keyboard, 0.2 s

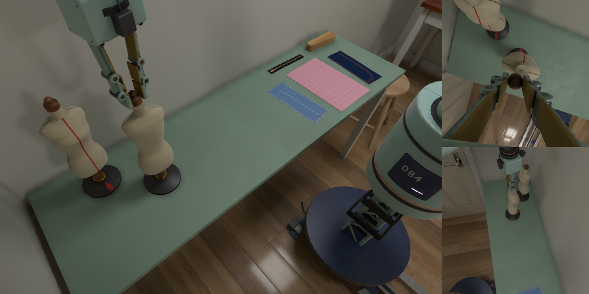R -206 436 490, 0 100 0, 62 0 78, 32. Camera 858, 0 80 61, 100 0 0

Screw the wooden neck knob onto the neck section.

> a2 f4 w13 x12
